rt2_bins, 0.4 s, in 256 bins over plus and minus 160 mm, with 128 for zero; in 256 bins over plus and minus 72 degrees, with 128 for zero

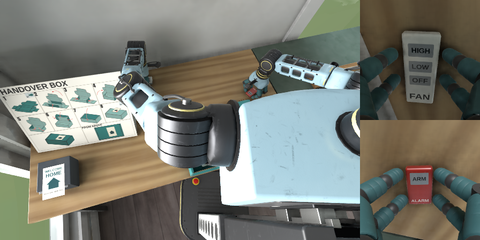R 502 -108 797, 2 -2 -100, 79 62 0, 34, tips 19 -27 131, 19 24 130, -19 24 130, -19 -24 130. L 547 435 799, 8 4 -100, -98 -16 -8, 50, tips 19 33 131, 19 -33 131, -19 -33 131, -19 34 131. Base. Camera -47 249 1607, 42 0 -91, 3 -100 2

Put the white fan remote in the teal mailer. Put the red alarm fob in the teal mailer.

0 128 128 128 128 128 128 158 128 127 128 128 129 128 128 129 128 128 127 128 128 128 128 128 128 128 140 128 128 128 128 128 128 128 128 128 128 128 128 128 128 128
